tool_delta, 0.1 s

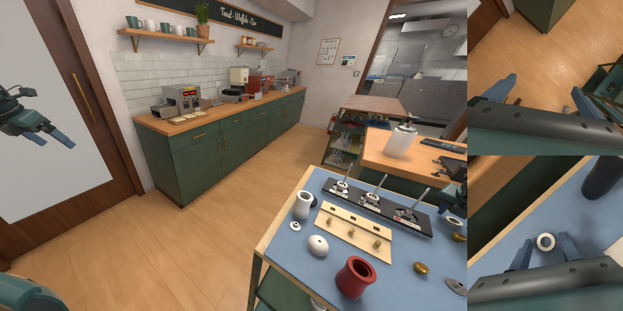R 712 426 326, 44 88 17, 38 -1 -93, 52. L -590 226 464, 8 92 38, 98 -1 -18, 110. Base. Camera 1311, 0 51 86, 100 0 0

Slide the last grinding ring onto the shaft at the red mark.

R495500509 L500500500 B500500500
